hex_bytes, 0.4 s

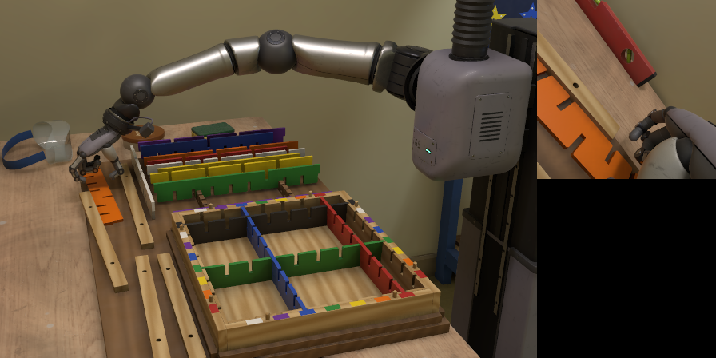R -347 594 1343, 0 100 0, -93 0 -36, 30, tips 13 9 92, 13 68 92, 5 36 62, -8 34 55. Base. Camera 636, 0 40 92, 100 0 0

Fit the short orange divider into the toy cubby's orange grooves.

8038068448008008009FA7FF7FA7F67FE80F7FF80080080080080080E800800800
